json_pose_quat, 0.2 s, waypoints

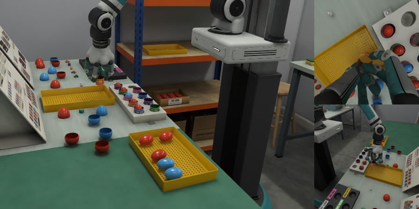R 595 -14 92, -2 -23 -97, -16 96 -23, 20, tips 0 29 98, 23 -6 147, 5 -12 114, -6 -11 115, -23 -7 147. Camera 815 1249 527, -32 -86 -39, -94 33 5
{"arm": {"position": [0.595, -0.014, 0.092], "rotation": [0.018, 0.077, -0.990, 0.117], "gripper": 0.020, "thumb": [0.000, 0.029, 0.098], "index": [0.023, -0.006, 0.147], "middle": [0.005, -0.012, 0.114], "ring": [-0.006, -0.011, 0.115], "little": [-0.023, -0.007, 0.147]}}

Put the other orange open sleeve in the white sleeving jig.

{"arm": {"position": [0.556, -0.024, 0.094], "rotation": [0.029, 0.008, -0.990, 0.138], "gripper": 0.022, "thumb": [0.000, 0.028, 0.100], "index": [0.020, -0.007, 0.146], "middle": [-0.008, -0.013, 0.102], "ring": [0.008, -0.013, 0.103], "little": [-0.021, -0.007, 0.146]}}
